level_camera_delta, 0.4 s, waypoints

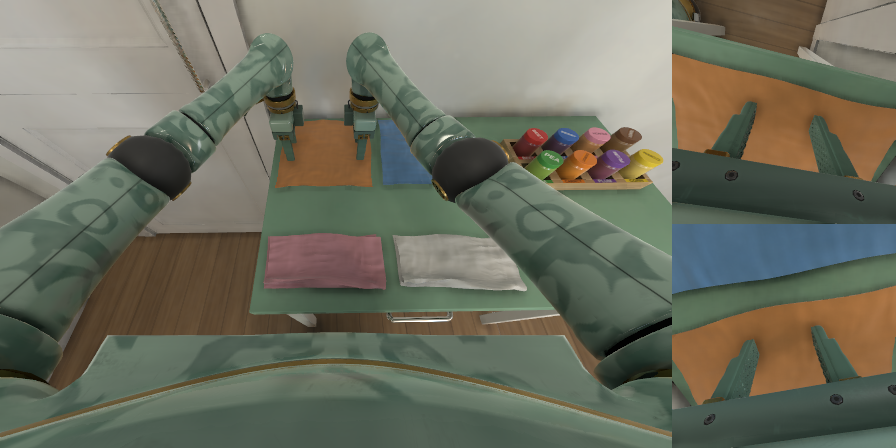R 65 440 474, 1 100 -1, 1 -1 -100, 56. L -121 439 470, 0 100 -1, -2 1 100, 56. Base. Head 0 62. Camera 1284, 0 88 47, 100 0 0

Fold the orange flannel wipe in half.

R498512508500500500500 L498512506500500500500 B499500500
